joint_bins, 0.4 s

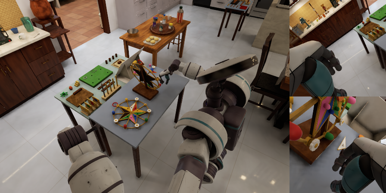R joints 25 55 -12 97 55 -67 5, 639 -499 900, -12 -1 -99, 98 14 -12, 24, tips 21 36 153, 34 80 155, 9 80 154. L joints 77 108 -47 118 96 -66 15, 464 582 1333, 4 1 -100, -100 0 -4, 50, tips 21 -23 153, 34 -93 155, 9 -93 155. Torso joints 549. Base. Camera -61 690 2085, 44 -54 -71, -79 -62 -2

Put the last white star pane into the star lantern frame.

171 101 110 74 134 142 80 52 128 128 128 128 128 128 128 128 128 128 128 128 128 128 128 128 108 128 128 128 128 128 128 128 128 128 128 128 128 128
